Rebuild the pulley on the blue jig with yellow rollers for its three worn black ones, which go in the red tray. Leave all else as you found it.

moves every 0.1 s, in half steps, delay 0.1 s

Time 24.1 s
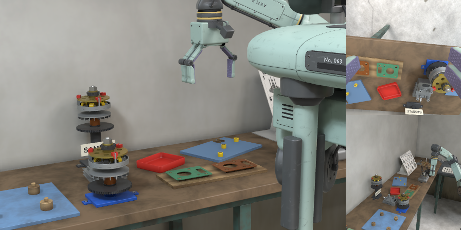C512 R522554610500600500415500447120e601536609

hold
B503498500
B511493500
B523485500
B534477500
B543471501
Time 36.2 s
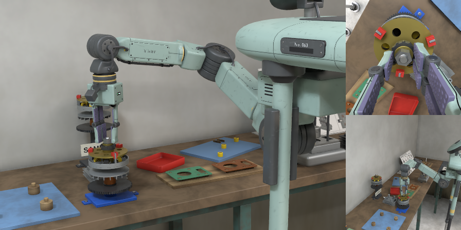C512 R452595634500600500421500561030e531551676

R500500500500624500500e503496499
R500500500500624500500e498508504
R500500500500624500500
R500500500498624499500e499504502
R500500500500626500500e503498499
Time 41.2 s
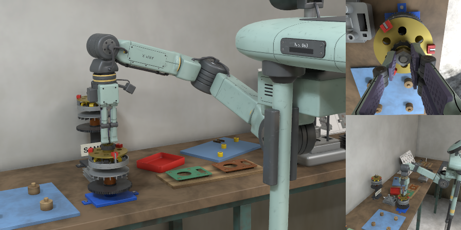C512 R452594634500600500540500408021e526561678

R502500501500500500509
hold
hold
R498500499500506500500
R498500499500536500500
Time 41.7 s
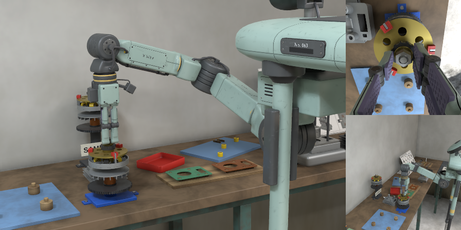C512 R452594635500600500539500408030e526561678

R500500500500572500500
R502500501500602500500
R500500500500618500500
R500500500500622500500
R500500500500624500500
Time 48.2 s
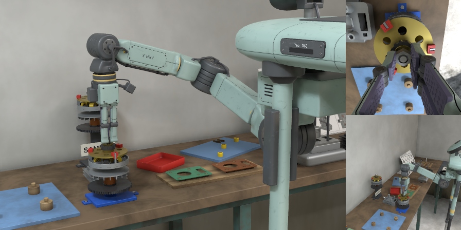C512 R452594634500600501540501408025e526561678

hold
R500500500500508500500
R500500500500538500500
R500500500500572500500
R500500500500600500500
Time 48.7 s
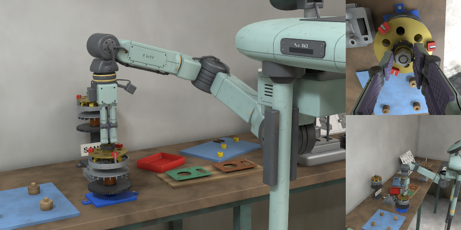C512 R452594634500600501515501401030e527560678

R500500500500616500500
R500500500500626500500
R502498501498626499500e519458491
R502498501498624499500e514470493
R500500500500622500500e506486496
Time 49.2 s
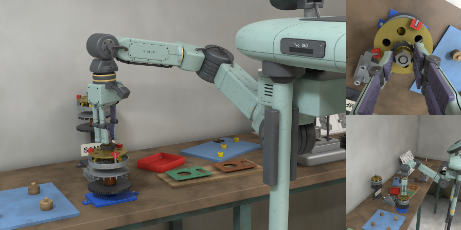C512 R453594635501600500421501438030e531551676

R498502499500624500500e499506502
R500500500500624500500e502500501
R500500500500626500500e499504502
R500498500500624500500e503496499
R500500500500624500500e499504502
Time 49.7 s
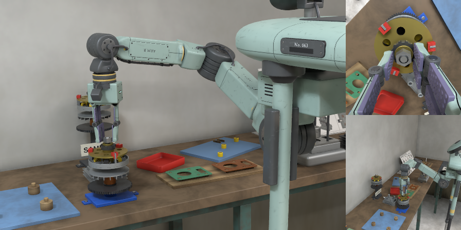C512 R452594634501600500409501542030e531551676

R500500500500624500500e503496499
R500500500500626500500e499502502
R500500500500628500500e503496499
R500500500500628500500e498508504
R500500500500624500500
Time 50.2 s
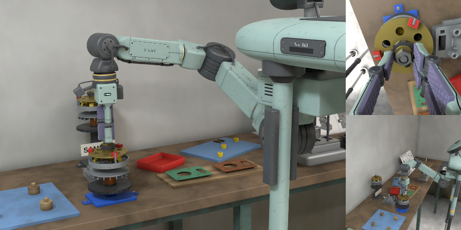C512 R452594634500600500497500600030e531551676

R500500500500622500500e499504502
R500500500500626500500
R500502500498624499500e499506502
R500500500500624500500e499504502
R500500500500618500500e496512505
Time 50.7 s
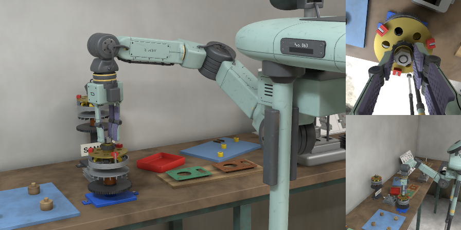C512 R452594634500600500587500549030e531551676

R500500500500606500500
R500500500498578499500e504488495
R500500500500554500480e501498498
R500500500500526500500
R500500500
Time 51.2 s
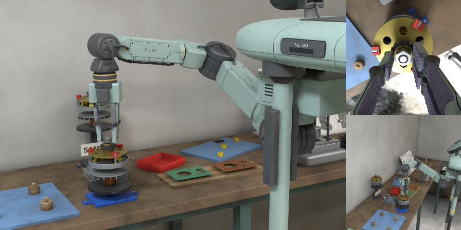C512 R452594634499600500599501489023e531551676

hold
hold
hold
R500498500500494500500
R500498500500464500500
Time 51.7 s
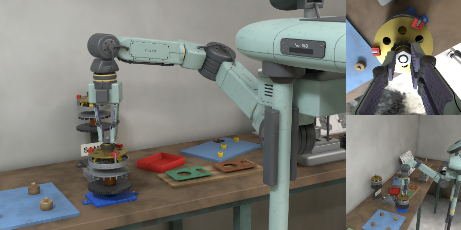C512 R452594634500600500599500489021e531551676

R500498500500428500500
R500498500500398500500
R500498500500384500500e483540510
R500498500500378500500
R500498500500374500500e489522504
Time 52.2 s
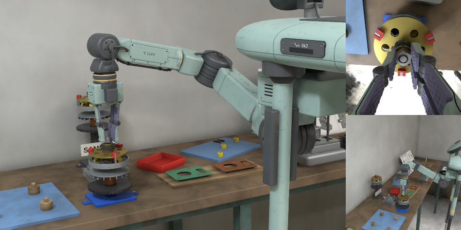C512 R452594634500600500573500568021e528559678

R500498500499374502500e497506501
R500498500499374502500e498500499
R500498500500378500500e501496498
R500498500499374502500
R500498500499372502500e502498501
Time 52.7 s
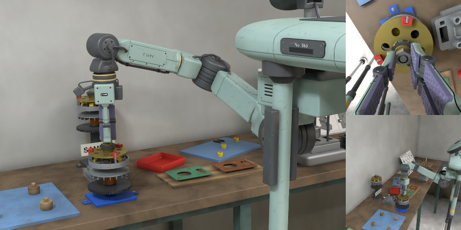C512 R453594635501600500473500596021e527560678

R500498500499372502500
R500498500500376500500e503492499
R500498500500374500500e501496498
R501498498499374502500e503496499
R501498498500376500500e500500500
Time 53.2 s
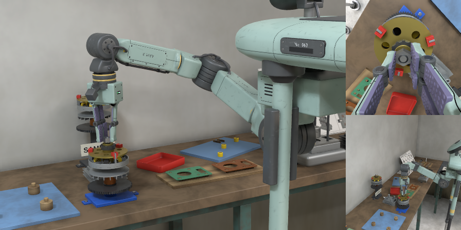C512 R452594635501600500402501520021e527559678

R501498498500372500500e497504501
R501498498500374500500e503494499
R501498498500372500500
R501498498500376500500e504496500
R501498498500378500500e502500501
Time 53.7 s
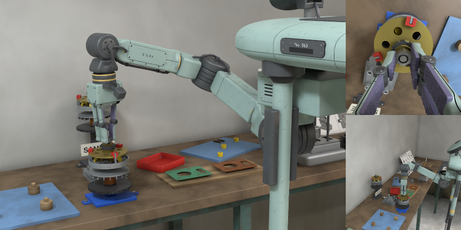C512 R452594635500600501438501421021e527559677

R503498499499374502500
R503498499500380500500e501504503
R502498501500394500500e502498501
R502498501500418500500
R502500501500450500500
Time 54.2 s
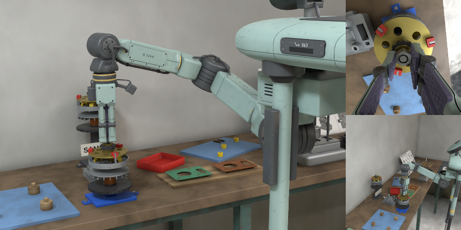C512 R452594634500600500529500404021e527561678

R502500501500474500500
hold
hold
hold
R502500501500500500510
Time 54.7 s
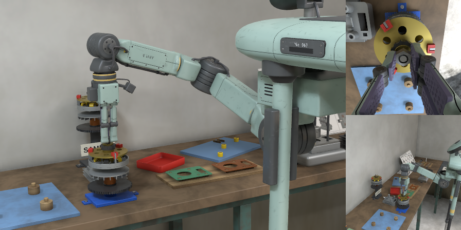C512 R452594634500600500540500408021e526562678

R502500501500500500509
hold
R500500500500502500500
R498500499500522500500
R500500500500556500500
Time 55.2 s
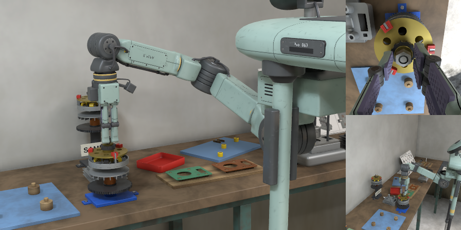C512 R452594634500600500535500406031e526561678

R500500500500588500500
R500500500500610500500
R500498500498622499500
R500498500498626499500e518456488
R500500500500626500500
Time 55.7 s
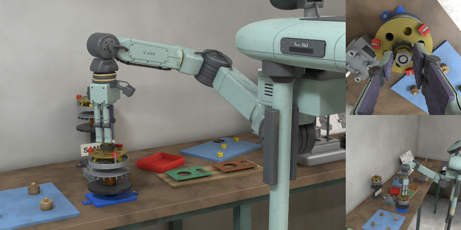C512 R452594635500600500446500416030e530553676

R500500500500624500500e507482494
R500500500500624500500e500498500
R499500502498626499500e497508503
R500500500500624500500e501498498
R501500498500624500500e500502500
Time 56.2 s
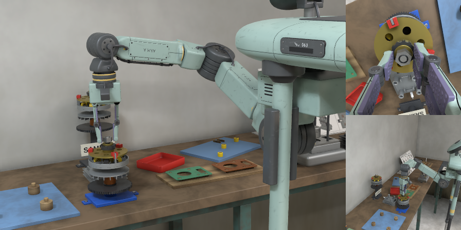C512 R452594635501600500401500511030e531551676

R500500500500624500500e503496499
R500500500500624500500e499502502
R500500500500622500500e503496499
R500500500500624500500e501502503
R500500500500624500500e499506502
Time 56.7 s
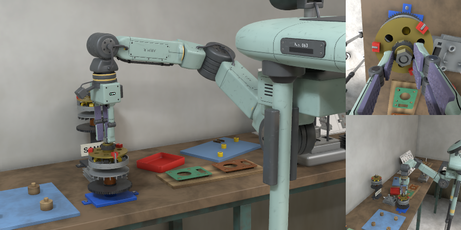C512 R452594634500600500464500593030e531550675

R500500500500624500500e499504502
R500500500500624500500e502500501
R500498500500624500500e503496499
R500500500500626500500e502500501
R500500500500626500500e503496499
